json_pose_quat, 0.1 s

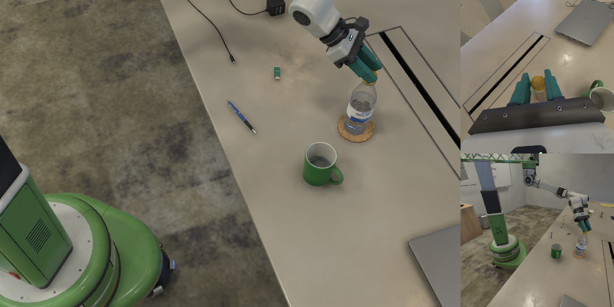R 538 -707 233, 1 -79 -62, -100 -1 0, 30. Camera -385 -777 1233, 48 24 -84, 43 -90 -1
{"arm": {"position": [0.538, -0.707, 0.233], "rotation": [0.308, 0.639, -0.632, 0.312], "gripper": 0.030}}

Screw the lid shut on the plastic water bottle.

{"arm": {"position": [0.538, -0.707, 0.232], "rotation": [0.305, 0.639, -0.634, 0.311], "gripper": 0.046}}
